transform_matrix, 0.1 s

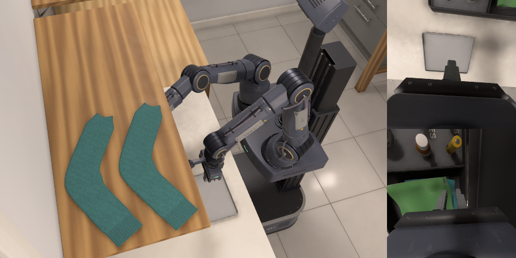R 714 60 53, 32 17 -93, 95 0 33, 22. L 427 226 146, 9 -1 -100, 0 -100 1, 0. Base. Camera 724 866 1466, -20 -54 -82, -95 30 3
right matrix: -0.058 0.946 0.320 0.714 0.985 0.002 0.171 0.060 0.161 0.325 -0.932 0.053; gripper: 0.022
left matrix: 0.996 0.001 0.086 0.427 0.002 -1.000 -0.007 0.226 0.086 0.007 -0.996 0.146; gripper: 0.000
base: 0.000 0.000 0.000

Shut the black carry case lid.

right matrix: -0.075 0.928 0.366 0.723 0.979 -0.002 0.205 0.069 0.191 0.374 -0.908 0.057
left matrix: 0.996 0.001 0.085 0.427 0.002 -1.000 -0.006 0.226 0.085 0.006 -0.996 0.146
